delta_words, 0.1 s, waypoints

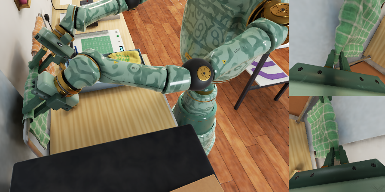R -346 467 511, -62 48 -62, -52 -84 -13, 16. L -302 467 338, -80 54 -25, 52 84 13, 16. Base. Camera 795, 1 76 64, 100 -1 0

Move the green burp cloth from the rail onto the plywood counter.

R right 8 up 3 away 1 tipaway 0 close 3 L right 6 up 4 away 1 tipaway 0 close 2 B500500500
